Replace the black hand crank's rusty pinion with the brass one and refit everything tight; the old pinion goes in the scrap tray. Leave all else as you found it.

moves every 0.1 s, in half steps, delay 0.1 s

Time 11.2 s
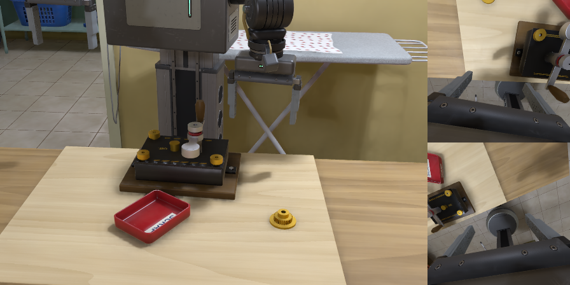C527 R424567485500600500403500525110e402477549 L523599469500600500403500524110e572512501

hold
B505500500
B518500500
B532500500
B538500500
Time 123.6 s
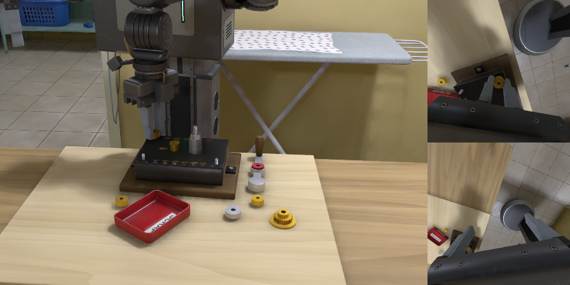C527 R394567497500600499452501587110e357479549 L468611473500600499553500585021e525520473

L498500501500386500500e500506498
L498500501502386500500e500500500
L498500501500386500500e495490503
L498500501500386500500
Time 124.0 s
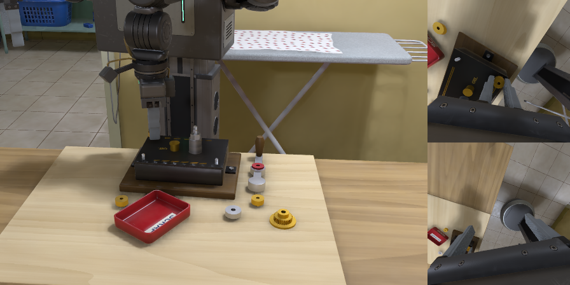C527 R394567497500600499452501587110e357480549 L468611473500600500472500596021e525519474

L498500500500392500500e503508497
L498500500500434500500
L498500500500476500500
hold
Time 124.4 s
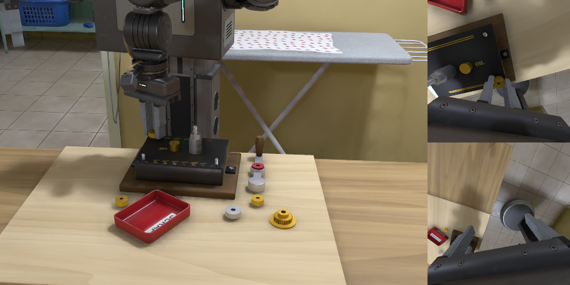C527 R394567497500600499451501587110e357479549 L468611473501600500418500557021e525519473

hold
L498500500500500500510
L498500500500500500509
hold
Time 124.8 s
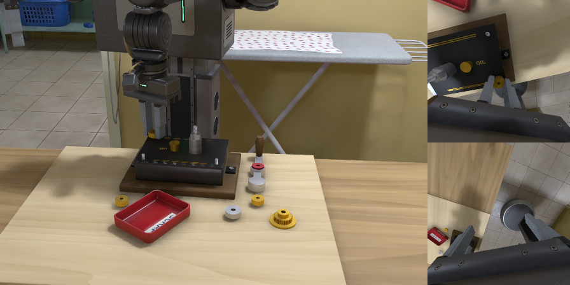C527 R394567497500600499452501587110e357479549 L468611473501600500415500553021e525520473

hold
L502500500500508500500
L502500500500548500500
L502500500500590500500
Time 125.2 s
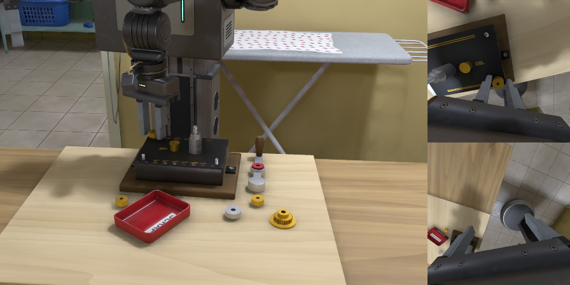C527 R394567497500600499452501587110e357479549 L468611473501600500416500554030e524520473

L500500502500610500500e499482506
L500498502500614500500
L500498500500616500500
L500500500500614500500e494482507
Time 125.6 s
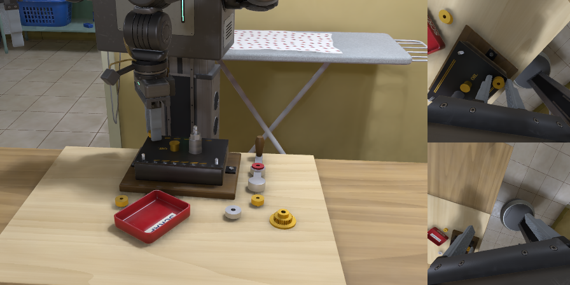C527 R394567497500600499452501587110e357480549 L468611473500600500475500597030e524517474

L500500500500612500500
L500500500500614500500
L500500500500614500500e496484507
L500498500500614500500
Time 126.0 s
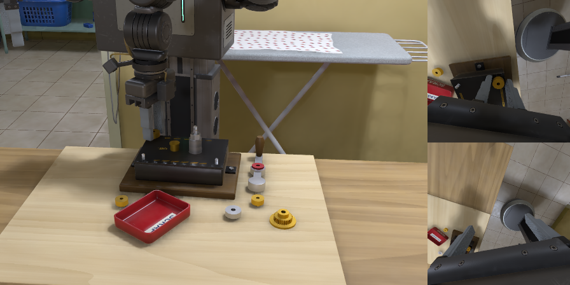C527 R394567497500600499452501587110e357479549 L468611473500600500556500583030e523514476

L500498500500616500500
L500500500500614500500e494484507
L500500500500614500500
L500500500500614500500
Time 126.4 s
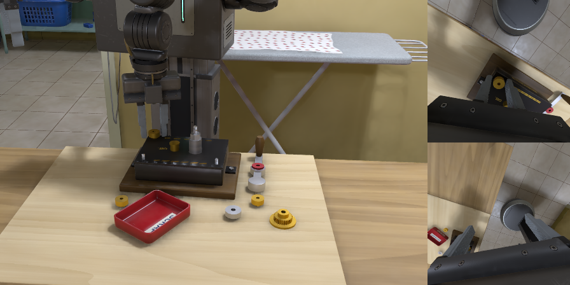C527 R394567497500600499452501587110e357480549 L468611473500600500599500512030e522510477

L500500500500614500500e494482509
L500500500500614500500
L500498502500614500500
L500500500500614500500
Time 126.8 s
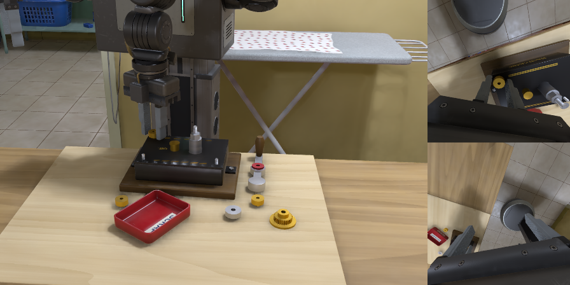C527 R394567497500600499452501587110e357479549 L468611473500600500575500434030e520507479

L500500500500614500500e502498500
L500500500502614500500
L502500500502612500500
L500500500500614500500e502502499
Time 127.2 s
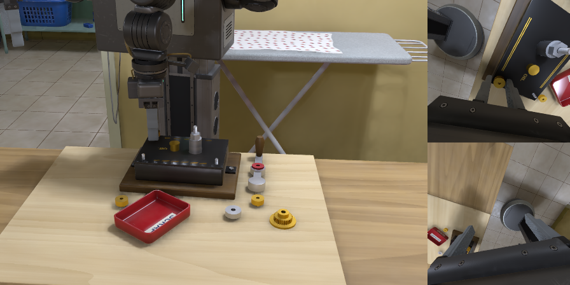C527 R394567497500600499452501587110e357480549 L468611473500600500500500400030e519506480

L500500502500614500500
L500500500500614500500
L500498500500614500500
L500500500500616500500
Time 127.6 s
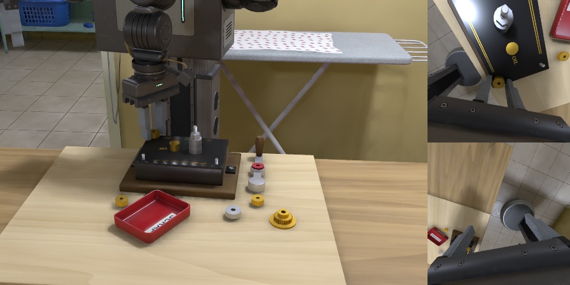C527 R394567497500600499452501587110e357480549 L468611473500600500425500434030e519505480

L500500500500614500500
L500498500500606500470e489484510
L502500500500566500500
L500500500500524500500
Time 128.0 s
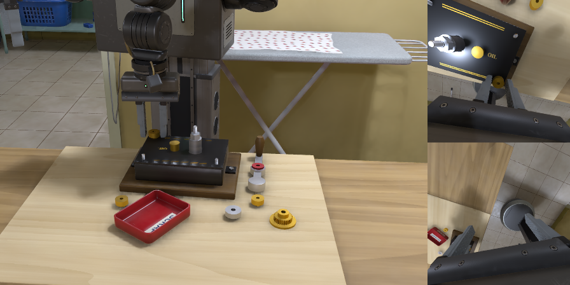C527 R394567497500600499452501587110e357479549 L468611473500600500400500502030e517502482

hold
L500500502500492500500
L500500502500452500500
L500500502500410500500
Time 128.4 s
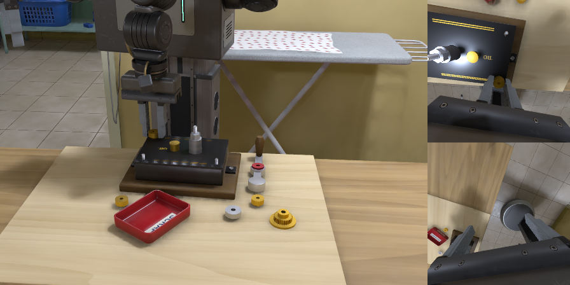C527 R394567497500600499451501587110e357479549 L468611473500600500402501519023e516502482

L500500502500390500500e508514492
L500500502500386500500
L500500500500386500500
L500500500500386500500
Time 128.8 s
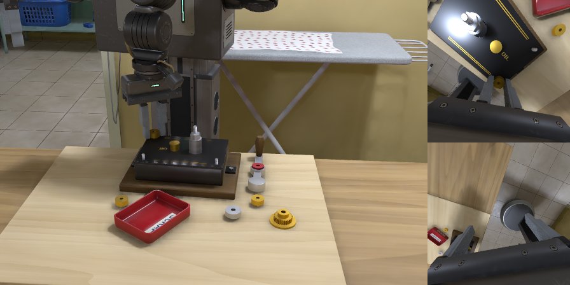C527 R394567497500600499452501587110e357480549 L468611473500600500415500448023e519505480

L500500500500386500500e510512492
L500500500500386500500
L500500502500386500500
L500500502500386500500
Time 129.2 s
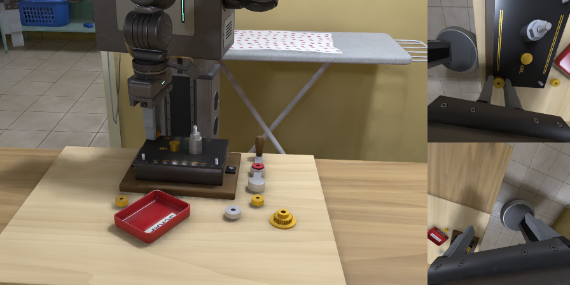C527 R394567497500600499452501587110e357479549 L468611473500600500482500402023e521508478

L500500502500386500500e505512495
L500500502500386500500
L500500502500386500500
L500500502500386500500
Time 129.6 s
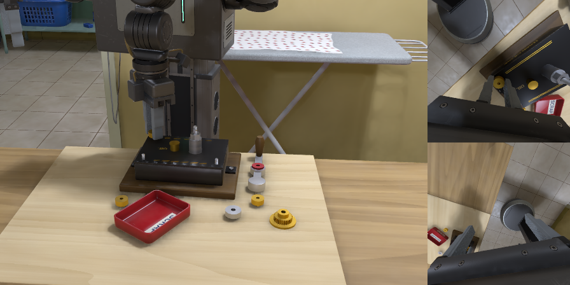C527 R394567497500600499452501587110e357480549 L468611473500600500562500422023e523511477

L500500502500386500500e501512494
L500500502500386500500
L500500502500388500500
L500500502500386500500
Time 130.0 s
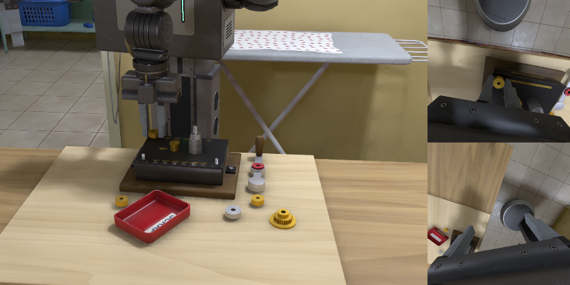C527 R394567497500600499451501587110e357479549 L468611473500600500600500495023e524515475

L500500502500384500500e501512496
L500500502500386500500
L500500502500386498500
L500500502500384500500
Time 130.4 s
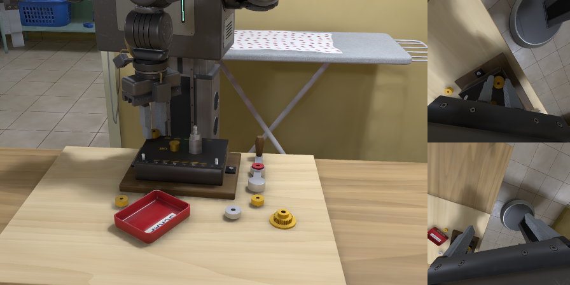C527 R394567497500600499452501587110e357480549 L468611473500600499570501571023e525518474

L500500502500384500500e498496501
L500500502502386500500e495488505
L500500502500386500500
L500500502500386500500
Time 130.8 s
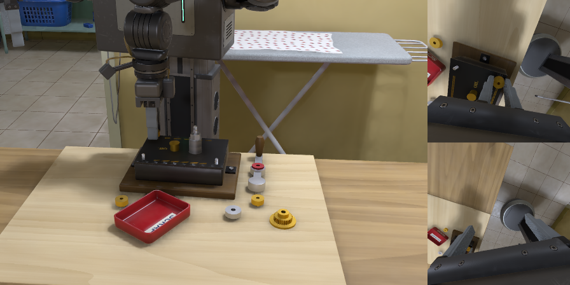C527 R394567497500600499452501587110e357480549 L468611473500600500492500600023e525518474

L500500500502386500500e503514495
L498500500502394500500e502502499
L498500500500432500500
hold
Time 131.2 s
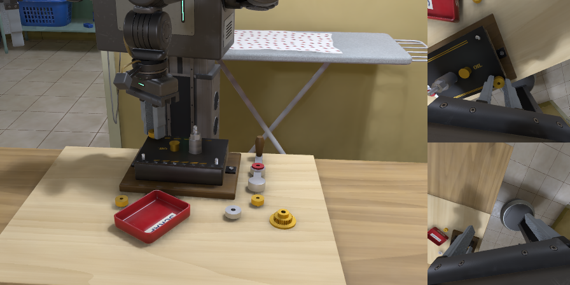C527 R394567497500600499452501587110e357479549 L468610473501600500421500562023e525520473

hold
hold
L500500500500500500510
L500500500500500502507
hold
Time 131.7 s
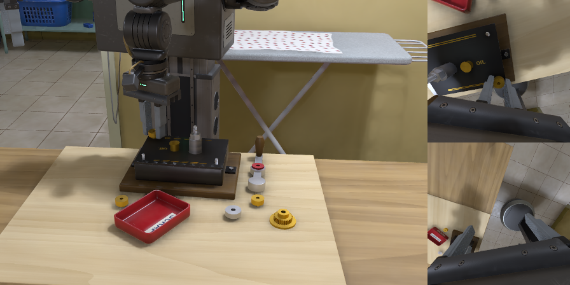C527 R394567497500600499452501587110e357479549 L468610473501600500415500553023e525520473

hold
L500500500500508500500
L500500502500550500500e495488505
L500500502500594500500
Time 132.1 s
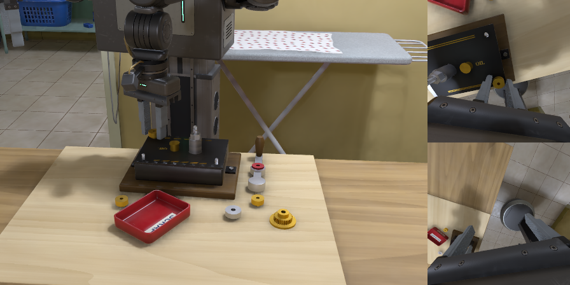C527 R394567497500600499452501587110e357479549 L468611473500600500419500558030e525520473

L500498500500616500500
L500498500500620500500e492482506
L500500500500620500500
L500500500500620500500
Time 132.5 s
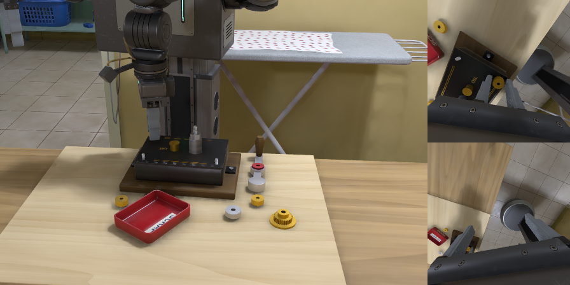C527 R394567497500600499452501587110e357479549 L468610473500600500490500600030e524517474

L500500500500620500500e494482507
L500500500498620500500
L502500500500620500500
L500498500500620500500e496484507
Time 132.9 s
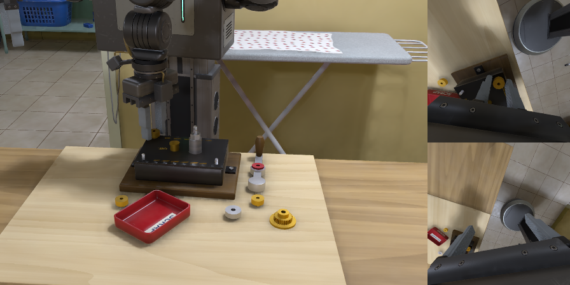C527 R394567497500600499452501587110e357479548 L468611473500600500571500570030e523513476

L500498500500620500500
L500500500500620500500e494480509
L500500500500618500500
L500500500500620500500
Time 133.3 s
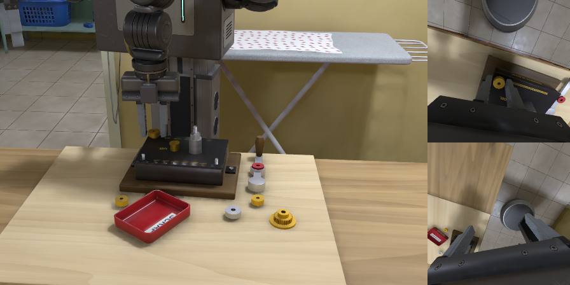C527 R394567497500600499452501587110e357479549 L468610473500600500599500488030e521510477

L500500500500620502500e496482509
L500500500500620502500
L500500502500620500500
L500498500500612500470e489484510
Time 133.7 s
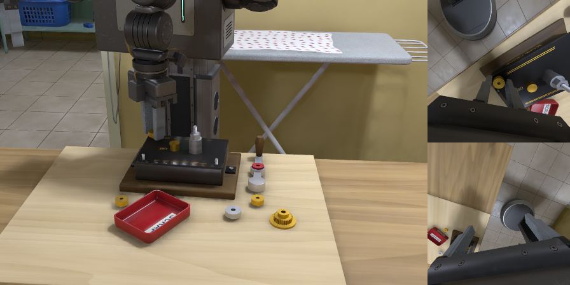C527 R394567497500600499452501587110e357479549 L468611473499600500553500415030e520506479

L500498500500570500500
hold
hold
L502500500500492500500
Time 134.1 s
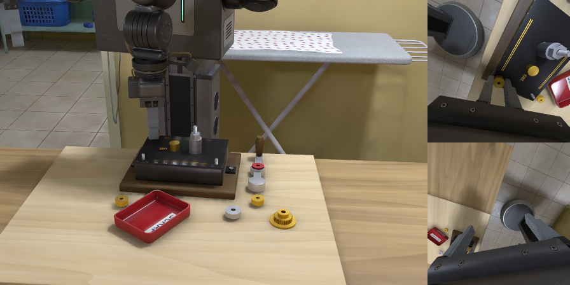C527 R394567497500600499452501587110e357479549 L468610473500600500514500401023e519504481

L502500500500450500500
L502500500500406500500
L501500502500384500500e508516492
L500500502500382500500
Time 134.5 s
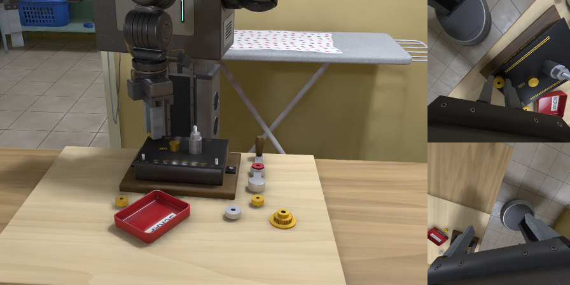C527 R394567497500600499452501587110e357479549 L468610473500600500557500418023e520506479

L500500502500380500500
L500500502500378500500e506516491
L500500502500380500500
L500500502500380500500
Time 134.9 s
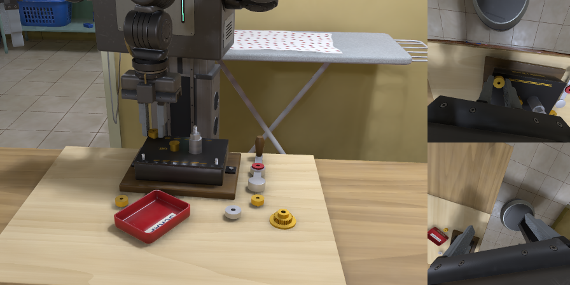C527 R394567497500600499452501587110e357479549 L468610473500600499600500493023e521509478

L500500502500380500500e506514493
L500500502500380500500
L498500501500380500500
L498500501500380500500e506516493
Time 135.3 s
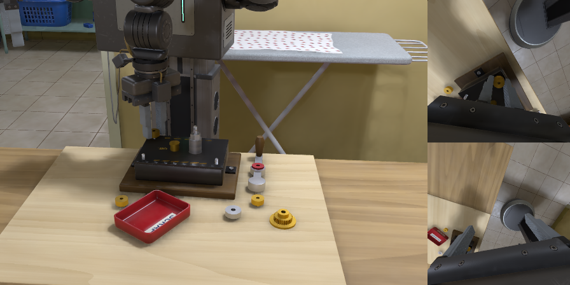C527 R394567497500600499451501587110e357479549 L468610473500600499568500573023e523513476

L498500501500380500500
L498498501500380500500e505512495
L498496501500380502500
L498496500500380502500
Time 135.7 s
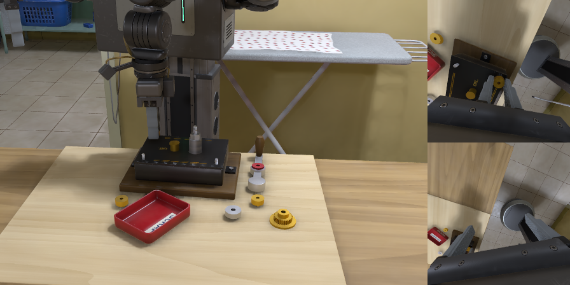C527 R394567497500600499452501587110e357480549 L468610473501600500487500599023e524516475

L498496500500378500500e505512495
L498498500500388500500
L498498501500430500500
hold
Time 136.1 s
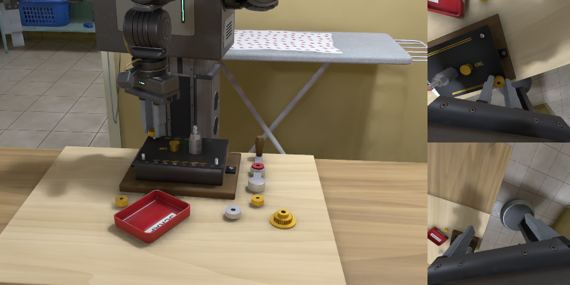C527 R394567497500600499452501587110e357480549 L468610473501600500418501557023e525519474

L500500500
hold
hold
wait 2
L500502500
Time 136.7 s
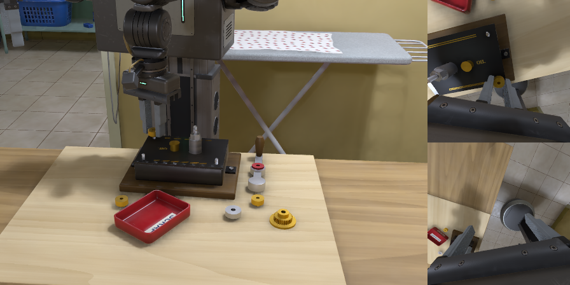C527 R394567497500600499452501587110e357480549 L468610473500600500415500553023e525520473

hold
hold
hold
L500488500
L500474500
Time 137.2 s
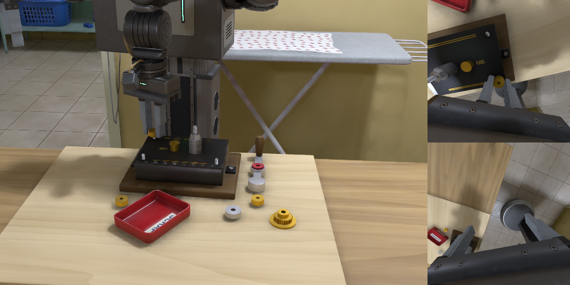C527 R394567497500600499452501587110e357480549 L468610473500600500415500553023e525520473

L498460500e504468511
L492454498500502500500e494456517
L472474498500516500500e472468514
L449500496500534500500
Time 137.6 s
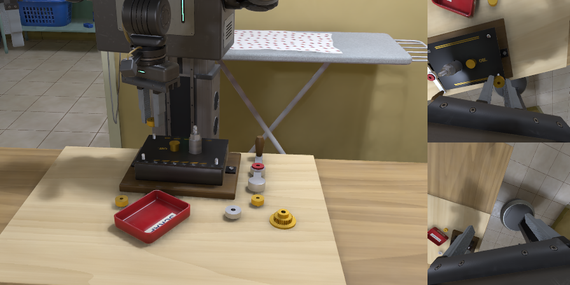C527 R394567497500600499452501587110e357480549 L467602473500600500416500554023e525514476

L434526493500562500500
L432544492500586500500
L438556494500598500500e427524504
L446562494500596502500e435524505
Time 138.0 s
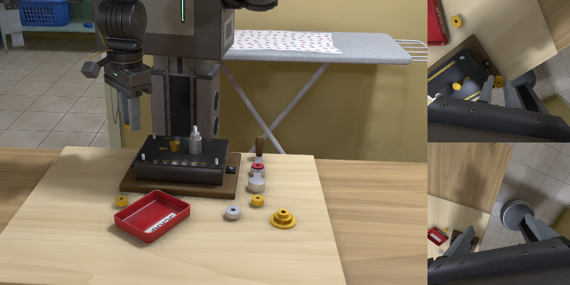C527 R394567497500600499452501587110e357480549 L455607472501600501446500584023e512515476

L462566495500576502500
L476566498498552501500
L488552499498528501500
L498532500
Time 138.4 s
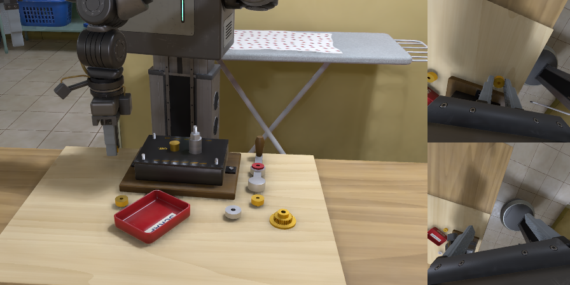C527 R394567497500600499452501587110e357479549 L446621471501600500500500600023e500522477

L502516500
L500508500
L500504500
L500504500500500500510
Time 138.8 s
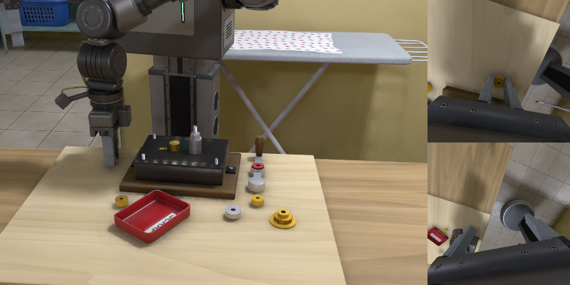C527 R394567497500600499452501587110e357479549 L446625470500600500504500600023e499525476

hold
hold
hold
hold
